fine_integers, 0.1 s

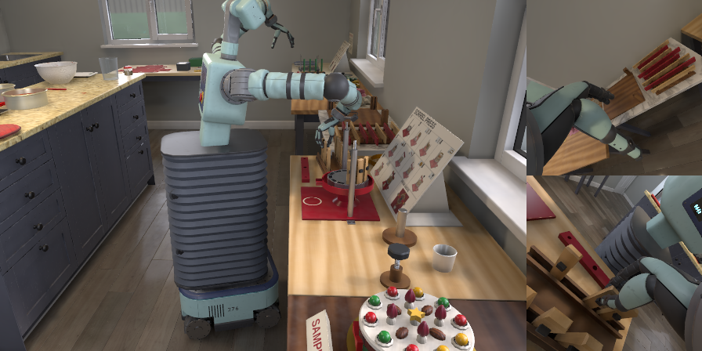R 413 -146 96, 0 0 -100, -99 15 -1, 8, tips 13 28 105, 17 49 106, 4 48 106. L 377 416 429, 0 0 -100, -100 0 0, 81, tips 13 10 103, 18 -89 104, 3 -90 105. Base. Camera -134 -1648 629, 18 91 -39, 98 -20 -2
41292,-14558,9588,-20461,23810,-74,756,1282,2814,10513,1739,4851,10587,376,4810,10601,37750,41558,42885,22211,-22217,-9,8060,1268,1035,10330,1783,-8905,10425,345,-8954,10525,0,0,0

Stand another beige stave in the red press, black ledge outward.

41323,-14550,9588,-20458,23816,-74,0,1332,4035,10118,1738,4416,10333,376,4292,10357,37793,41546,42877,22208,-22214,-15,8060,1268,1035,10330,1783,-8905,10425,345,-8954,10525,0,-9,2
